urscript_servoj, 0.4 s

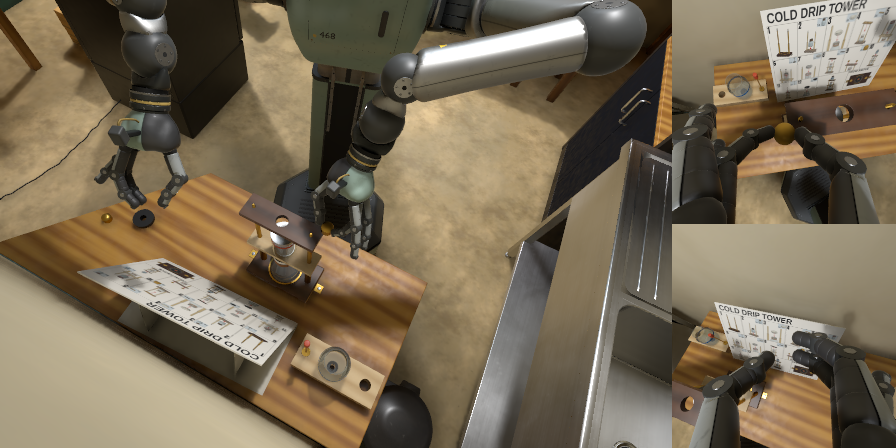R joints 140 60 -124 124 -64 -12 -120, 591 -299 441, 67 0 -74, 1 -100 1, 19, tips 0 -20 144, 23 18 146, 0 18 146, -23 102 129. L joints 121 26 -112 120 -55 -10 -118, 544 13 353, 47 -26 -84, -53 -85 -3, 20, tips 0 21 144, 23 -81 144, 0 -18 146, -23 -78 145. Torso joints 794. Base. Camera 900 13 1039, -46 2 -89, -13 99 9
servoj([2.4358, 1.0486, -2.1664, 2.1721, -1.1246, -0.2133, -2.1003]) # right
rq_move(216) # right
set_thumb([0.000, -0.020, 0.144]) # right
set_index([0.023, 0.018, 0.146]) # right
set_middle([0.000, 0.018, 0.146]) # right
set_ring([-0.023, 0.102, 0.129]) # right
servoj([2.1114, 0.4477, -1.9609, 2.1023, -0.9609, -0.1749, -2.0609]) # left
rq_move(214) # left
set_thumb([0.000, 0.021, 0.144]) # left
set_index([0.023, -0.081, 0.144]) # left
set_middle([0.000, -0.018, 0.146]) # left
set_ring([-0.023, -0.078, 0.145]) # left
set_torso([0.794])
set_base([0.000, 0.000, 0.0000])

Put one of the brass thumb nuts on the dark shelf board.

servoj([2.4363, 1.0486, -2.1661, 2.1730, -1.1248, -0.2136, -2.0995]) # right
rq_move(215) # right
servoj([2.1089, 0.3986, -1.9356, 2.1027, -0.9744, -0.1699, -2.0176]) # left
rq_move(243) # left
set_thumb([0.000, 0.011, 0.141]) # left
set_middle([0.000, -0.003, 0.141]) # left
set_ring([-0.023, -0.079, 0.145]) # left
set_base([0.000, 0.000, 0.0005])
